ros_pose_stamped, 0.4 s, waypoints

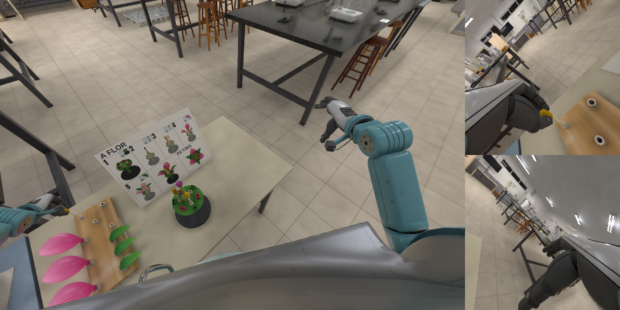R 442 -400 1146, 47 -9 -88, 87 -15 47, 96, tips 15 -12 123, 21 106 124, 4 106 125. L 457 568 879, 3 2 -100, -90 -44 -3, 8, tips 15 -36 124, 21 -61 125, 4 -58 125. Base. Head -13 53. Camera 95 -17 1538, 58 -13 -80, -23 -97 0
right_pose: {position: {x: 0.4423, y: -0.3998, z: 1.1459}, orientation: {x: 0.743, y: 0.623, z: 0.154, w: 0.190}}
right_gripper: {position: 0.0960}
right_thumb: {thumb_x: 0.0150, thumb_y: -0.0120, thumb_z: 0.1231}
right_index: {index_x: 0.0212, index_y: 0.1057, index_z: 0.1242}
right_middle: {middle_x: 0.0040, middle_y: 0.1063, middle_z: 0.1253}
left_pose: {position: {x: 0.4575, y: 0.5683, z: 0.8792}, orientation: {x: -0.850, y: 0.527, z: -0.008, w: 0.014}}
left_gripper: {position: 0.0085}
left_thumb: {thumb_x: 0.0150, thumb_y: -0.0360, thumb_z: 0.1242}
left_index: {index_x: 0.0212, index_y: -0.0610, index_z: 0.1252}
left_middle: {middle_x: 0.0043, middle_y: -0.0578, middle_z: 0.1250}
base: {forward: 0.0000, left: 0.0000, turn_left: 0.000}
head: {pan: -0.228, tilt: 0.932}

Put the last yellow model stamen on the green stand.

right_pose: {position: {x: 0.4422, y: -0.3998, z: 1.1459}, orientation: {x: 0.743, y: 0.623, z: 0.154, w: 0.190}}
right_index: {index_x: 0.0212, index_y: 0.1056, index_z: 0.1243}
left_pose: {position: {x: 0.4576, y: 0.5587, z: 0.9186}, orientation: {x: -0.834, y: 0.552, z: -0.008, w: 0.015}}
left_gripper: {position: 0.0000}
left_thumb: {thumb_x: 0.0160, thumb_y: -0.0446, thumb_z: 0.1223}
left_index: {index_x: 0.0210, index_y: -0.0545, index_z: 0.1234}
left_middle: {middle_x: 0.0044, middle_y: -0.0550, middle_z: 0.1238}
base: {forward: -0.0001, left: 0.0001, turn_left: 0.000}
